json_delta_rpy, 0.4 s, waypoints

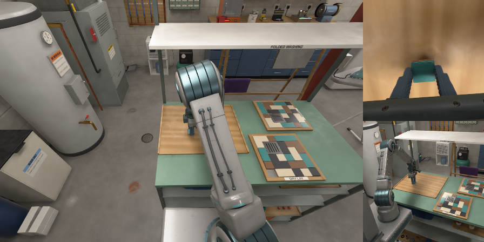R 578 107 43, 0 0 -100, -100 -10 0, 38. Base. Camera 4 152 717, 69 1 -72, 2 -100 0

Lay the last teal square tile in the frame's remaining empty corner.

{"arm": {"position": {"x": -75.0, "y": -121.5, "z": 21.9}, "rotation": {"roll": 0.1, "pitch": 0.4, "yaw": -0.8}, "grip": 0.00}, "base": {"forward": 0.2, "left": 0.0, "turn_left": 0.0}}
